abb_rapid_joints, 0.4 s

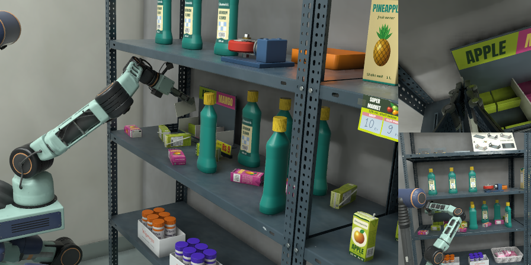R joints 49 54 106 102 -105 66 69, 682 94 138, 86 1 -50, 1 -100 -1, 2. Torso joints 42. Base. Camera -351 -1632 532, 52 82 -25, 85 -53 3
MoveAbsJ [49.2,54.0,105.6,101.7,-105.1,66.4,69.1], vmax, fine, tool0;
g_MoveTo 1.6;
Set_torso [42.0];
Set_base [0.0,0.0,0.0];

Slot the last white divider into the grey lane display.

MoveAbsJ [52.3,56.7,104.7,98.5,-100.4,66.2,60.5], vmax, fine, tool0;
g_MoveTo 0.0;
